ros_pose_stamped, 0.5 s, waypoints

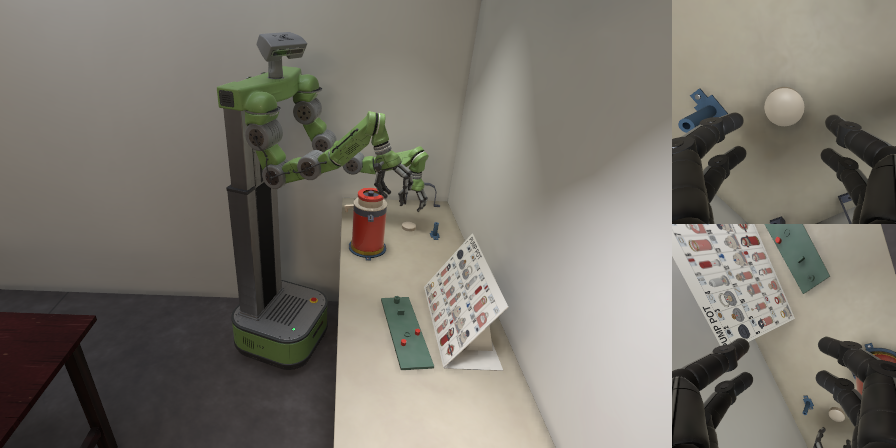R 640 -223 427, 41 -2 -91, -91 7 -41, 64, tips 19 -40 146, 18 40 146, -18 40 146, -18 -40 146. L 607 274 131, -1 0 -100, -97 24 1, 76, tips 19 46 146, 18 -46 146, -18 -46 147, -18 46 147. Base. Camera 960 -1622 1086, -32 81 -49, 93 38 2
right_pose: {position: {x: 0.6399, y: -0.2235, z: 0.4266}, orientation: {x: -0.667, y: 0.716, z: -0.147, w: 0.146}}
right_gripper: {position: 0.0639}
right_thumb: {thumb_x: 0.0190, thumb_y: -0.0398, thumb_z: 0.1465}
right_index: {index_x: 0.0184, index_y: 0.0401, index_z: 0.1462}
right_middle: {middle_x: -0.0184, middle_y: 0.0398, middle_z: 0.1462}
right_ring: {ring_x: -0.0184, ring_y: -0.0401, ring_z: 0.1462}
left_pose: {position: {x: 0.6068, y: 0.2736, z: 0.1310}, orientation: {x: 0.617, y: -0.787, z: -0.001, w: 0.006}}
left_gripper: {position: 0.0763}
left_thumb: {thumb_x: 0.0187, thumb_y: 0.0461, thumb_z: 0.1465}
left_index: {index_x: 0.0184, index_y: -0.0462, index_z: 0.1465}
left_middle: {middle_x: -0.0184, middle_y: -0.0460, middle_z: 0.1466}
left_ring: {ring_x: -0.0184, ring_y: 0.0462, ring_z: 0.1466}
base: {forward: 0.0000, left: 0.0000, turn_left: 0.000}

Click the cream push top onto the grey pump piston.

right_pose: {position: {x: 0.6399, y: -0.2237, z: 0.4266}, orientation: {x: -0.667, y: 0.716, z: -0.147, w: 0.146}}
right_gripper: {position: 0.0642}
right_thumb: {thumb_x: 0.0190, thumb_y: -0.0400, thumb_z: 0.1465}
right_index: {index_x: 0.0184, index_y: 0.0399, index_z: 0.1462}
right_middle: {middle_x: -0.0184, middle_y: 0.0400, middle_z: 0.1462}
right_ring: {ring_x: -0.0184, ring_y: -0.0412, ring_z: 0.1462}
left_pose: {position: {x: 0.6057, y: 0.2749, z: 0.0222}, orientation: {x: 0.617, y: -0.787, z: 0.000, w: 0.001}}
left_gripper: {position: 0.0761}
left_thumb: {thumb_x: 0.0187, thumb_y: 0.0462, thumb_z: 0.1465}
left_index: {index_x: 0.0184, index_y: -0.0467, index_z: 0.1470}
left_middle: {middle_x: -0.0184, middle_y: -0.0463, middle_z: 0.1466}
left_ring: {ring_x: -0.0184, ring_y: 0.0454, ring_z: 0.1468}
base: {forward: 0.0000, left: 0.0001, turn_left: 0.000}
